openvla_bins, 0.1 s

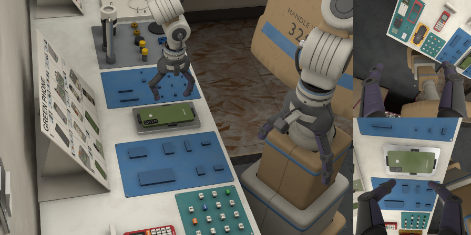R -15 -67 1469, -6 72 69, 97 -14 22, 70, tips 0 -44 145, 0 43 145. L 218 70 927, -6 72 69, -69 -53 49, 126, tips 0 75 146, 0 -74 147. Base. Camera 1096, 6 -72 -69

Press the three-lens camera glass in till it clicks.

128 128 128 128 128 128 141 128 128 128 128 128 128 128 128 128 128 128 128 255 128 128 128 128 128 128 128 128 128
